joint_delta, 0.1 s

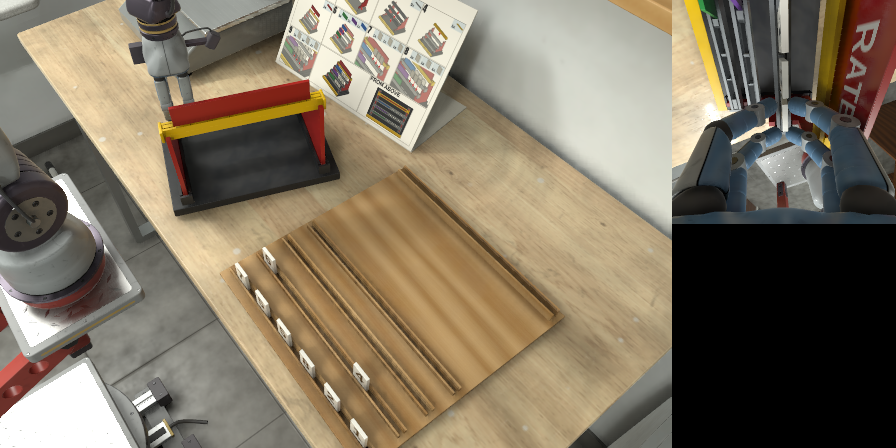R joints -11 -5 133 -4 56 124, 587 45 189, -5 -8 -100, -35 -93 9, 10, tips 18 -14 146, 18 12 146, -18 9 146, -18 -11 146. Torso joints 413. Base. Camera 332 -745 900, 36 47 -80, 79 -61 0

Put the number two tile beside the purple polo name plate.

R500497497500505499502t500500500i500502500m500505500r500497500 B500500500
